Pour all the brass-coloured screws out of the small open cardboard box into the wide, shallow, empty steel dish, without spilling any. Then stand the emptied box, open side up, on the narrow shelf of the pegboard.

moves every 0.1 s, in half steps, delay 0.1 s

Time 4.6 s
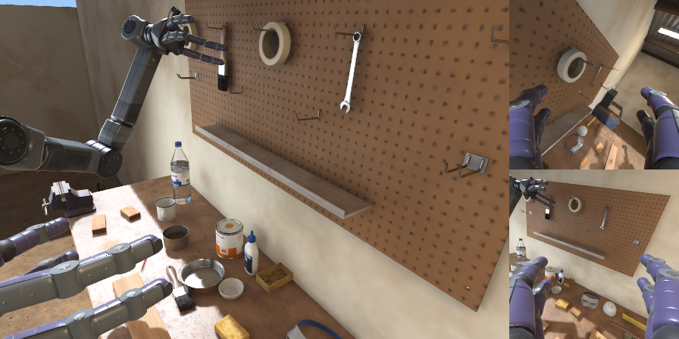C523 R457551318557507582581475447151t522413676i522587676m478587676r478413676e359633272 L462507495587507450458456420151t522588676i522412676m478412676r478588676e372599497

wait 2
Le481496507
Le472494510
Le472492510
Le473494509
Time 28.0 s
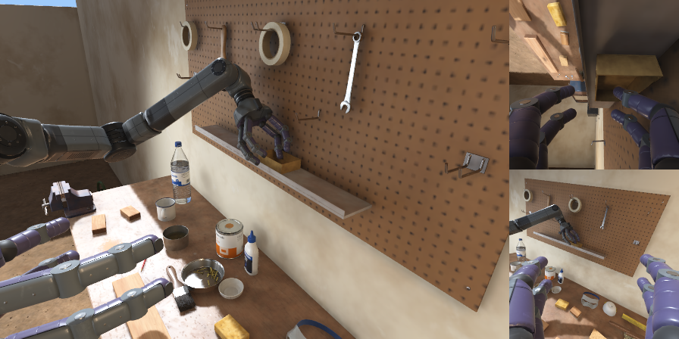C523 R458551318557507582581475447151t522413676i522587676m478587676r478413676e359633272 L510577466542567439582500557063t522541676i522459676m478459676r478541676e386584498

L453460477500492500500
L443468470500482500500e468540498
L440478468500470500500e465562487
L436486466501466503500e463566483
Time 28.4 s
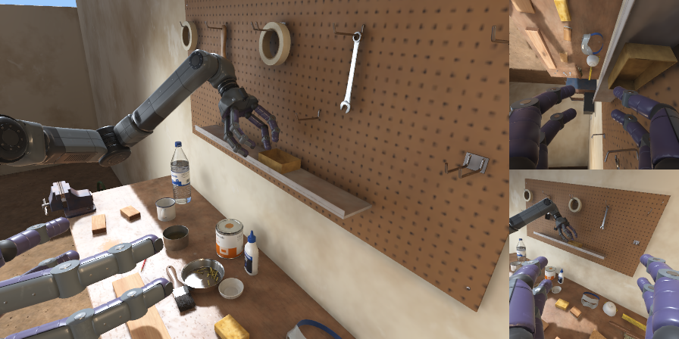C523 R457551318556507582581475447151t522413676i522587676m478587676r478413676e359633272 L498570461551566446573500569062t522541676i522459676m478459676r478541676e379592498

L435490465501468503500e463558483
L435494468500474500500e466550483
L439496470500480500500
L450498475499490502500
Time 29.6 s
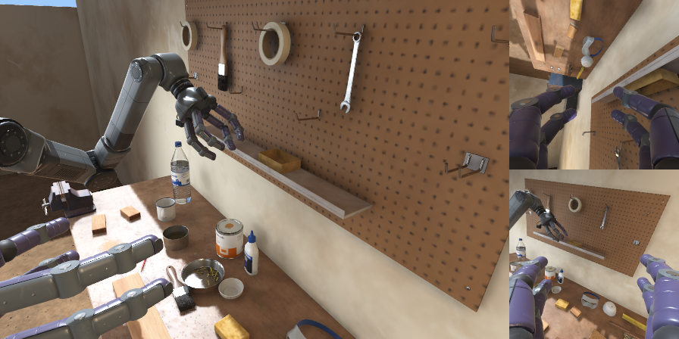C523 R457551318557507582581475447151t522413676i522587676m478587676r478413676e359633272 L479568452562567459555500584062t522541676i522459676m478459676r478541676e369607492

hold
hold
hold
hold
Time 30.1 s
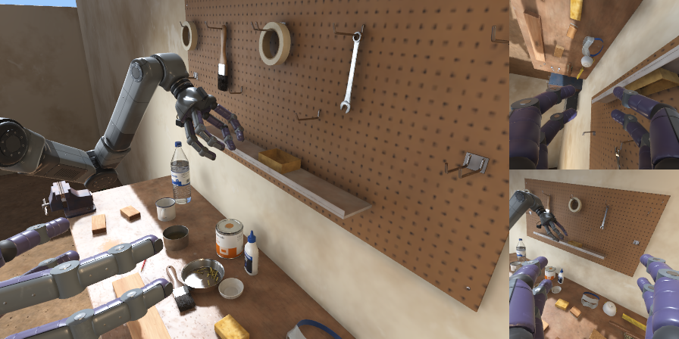C523 R457551318557507582581475447151t522413676i522587676m478587676r478413676e359633272 L479568452562567459555500584062t522541676i522459676m478459676r478541676e369607493

done
